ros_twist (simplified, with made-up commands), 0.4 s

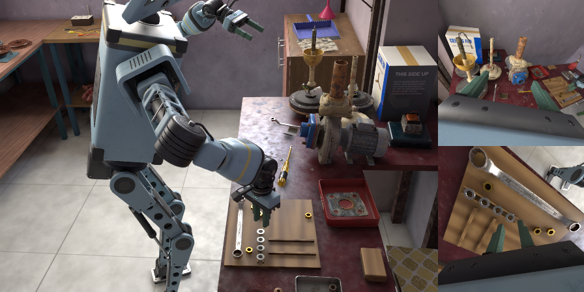R 282 -499 826, 0 1 -100, -44 90 1, 28. L 491 166 1180, 64 -67 -39, -72 -69 0, 90. Base. Camera -49 -1456 1773, 18 82 -55, 97 -25 -6

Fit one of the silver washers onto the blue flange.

right_twist: {linear: {x: -0.002, y: 0.000, z: -0.025}, angular: {x: 0.00, y: 0.00, z: 0.00}}
right_gripper: {position: 0.028}
left_twist: {linear: {x: 0.000, y: 0.000, z: 0.000}, angular: {x: 0.00, y: 0.00, z: 0.00}}
left_gripper: {position: 0.090}
cmd_vel: {linear: {x: 0.000, y: 0.000}, angular: {z: 0.000}}
